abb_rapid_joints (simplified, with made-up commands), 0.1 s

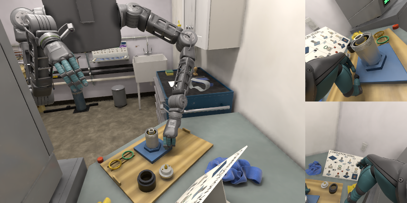R joints 16 7 -18 136 11 -100 31, 467 -90 433, 12 31 -94, 99 3 14, 96, tips 15 -12 123, 21 106 124, 4 106 125, -13 107 122. L joints 49 52 -102 87 32 -6 32, 459 215 34, 6 -7 -100, -70 71 -9, 12, tips 17 -28 107, 17 -66 108, 6 -43 74, -10 -40 66. Torso joints 599. Base. Camera 1035 -87 589, -84 34 -43, 41 91 -7
T_ROB_R: MoveAbsJ [15.6,7.0,-18.3,135.9,11.1,-99.6,31.1], v10, fine, tool0;
T_ROB_R: g_MoveTo 96.0;
T_ROB_R: Set_thumb [15.0,-12.1,123.1];
T_ROB_R: Set_index [21.1,105.7,124.2];
T_ROB_R: Set_middle [4.0,106.3,125.3];
T_ROB_R: Set_ring [-12.5,106.7,121.6];
T_ROB_L: MoveAbsJ [49.1,51.7,-101.9,86.5,32.0,-5.7,31.6], v10, fine, tool0;
T_ROB_L: g_MoveTo 12.4;
T_ROB_L: Set_thumb [17.3,-27.5,106.6];
T_ROB_L: Set_index [17.3,-66.5,107.8];
T_ROB_L: Set_middle [5.9,-43.3,74.0];
T_ROB_L: Set_ring [-9.9,-40.1,65.8];
Set_torso [598.8];
Set_base [0.0,0.0,0.0];

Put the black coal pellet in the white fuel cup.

T_ROB_R: Set_index [21.1,105.6,124.3];
T_ROB_R: Set_ring [-12.6,106.7,121.6];
T_ROB_L: MoveAbsJ [49.0,51.7,-101.8,86.6,32.0,-5.8,31.6], v10, fine, tool0;
T_ROB_L: g_MoveTo 6.7;
T_ROB_L: Set_thumb [17.3,-31.6,106.6];
T_ROB_L: Set_index [17.3,-61.5,107.8];
T_ROB_L: Set_middle [5.8,-43.4,74.2];
T_ROB_L: Set_ring [-9.9,-40.1,65.9];
